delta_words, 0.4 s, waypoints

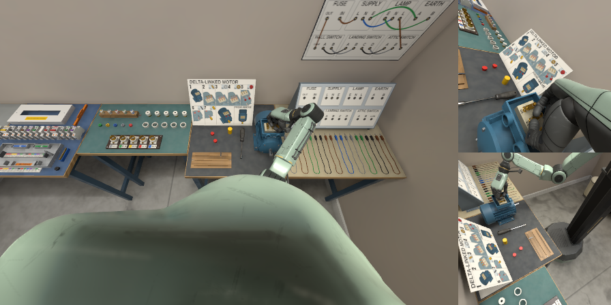R 248 724 559, -3 100 5, -54 -5 84, 0, tips 23 42 129, 25 69 131, 8 53 86, -14 49 78. Base. Camera 914, 0 88 48, 100 0 0

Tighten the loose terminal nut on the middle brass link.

R up 1t488501500i510499500m500500500r500500499 B500500500
